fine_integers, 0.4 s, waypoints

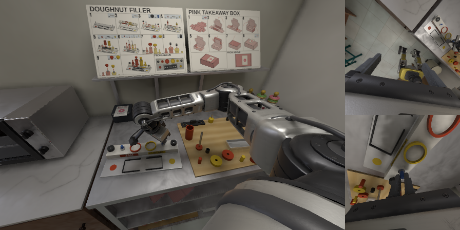R 422 -236 82, 9 -36 -93, 97 24 0, 11. L 330 200 468, 0 0 -100, 0 -100 0, 110. Base. Head -38 36. Camera 109 -53 487, 64 -49 -59, -61 -79 0
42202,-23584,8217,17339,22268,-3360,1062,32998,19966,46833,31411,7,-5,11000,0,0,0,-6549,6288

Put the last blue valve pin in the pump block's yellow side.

42168,-23613,6775,17332,22272,-3367,45,33005,19969,46832,31412,6,-5,11000,0,0,3,-6537,6275
